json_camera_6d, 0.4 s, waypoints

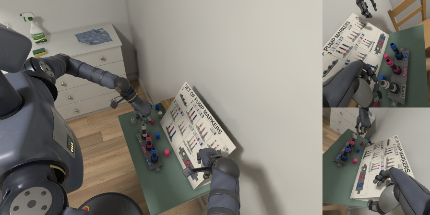R 160 231 772, 3 68 73, -8 -73 68, 45, tips 15 16 124, 23 77 125, 6 77 125, -10 40 66, -22 40 60. L -86 72 1028, 3 68 73, -90 -30 31, 0, tips 18 -35 106, 19 -54 108, 7 -44 64, -10 -42 57, -21 -41 52. Camera 929, -3 -68 -73
{"right": {"position": [0.160, 0.231, 0.772], "rotation": [-0.996, 0.078, -0.032, -0.079, -0.729, 0.679], "gripper": 0.045, "thumb": [0.015, 0.016, 0.124], "index": [0.023, 0.077, 0.125], "middle": [0.006, 0.077, 0.125], "ring": [-0.010, 0.040, 0.066], "little": [-0.022, 0.040, 0.060]}, "left": {"position": [-0.086, 0.072, 1.028], "rotation": [-0.433, 0.671, -0.602, -0.901, -0.301, 0.312], "gripper": 0.000, "thumb": [0.018, -0.035, 0.106], "index": [0.019, -0.054, 0.108], "middle": [0.007, -0.044, 0.064], "ring": [-0.010, -0.042, 0.057], "little": [-0.021, -0.041, 0.052]}}

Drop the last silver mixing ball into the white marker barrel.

{"right": {"position": [0.160, 0.231, 0.772], "rotation": [-0.996, 0.078, -0.032, -0.079, -0.729, 0.680], "gripper": 0.045, "thumb": [0.015, 0.016, 0.124], "index": [0.024, 0.076, 0.125], "middle": [0.006, 0.077, 0.125], "ring": [-0.010, 0.040, 0.065], "little": [-0.021, 0.039, 0.059]}, "left": {"position": [-0.088, 0.088, 1.035], "rotation": [-0.432, 0.667, -0.607, -0.902, -0.301, 0.310], "gripper": 0.000, "thumb": [0.018, -0.039, 0.105], "index": [0.020, -0.051, 0.106], "middle": [0.007, -0.044, 0.064], "ring": [-0.010, -0.041, 0.058], "little": [-0.021, -0.041, 0.052]}}
